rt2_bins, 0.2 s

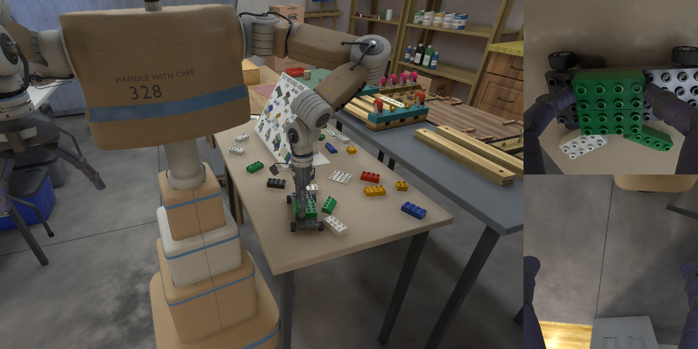R 318 -261 307, 0 0 -100, 0 100 0, 126, tips 0 -74 146, 0 74 147. L 264 277 53, 1 0 -100, -92 39 -1, 58, tips 0 36 145, 0 -38 146. Base. Camera 851 -81 604, -78 32 -54, 40 92 -3

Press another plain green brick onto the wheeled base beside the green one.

0 128 128 128 128 128 128 0 128 128 128 128 128 128 128 128 130 128 128 128 127 128 133 128 128 123 128 128 128 128
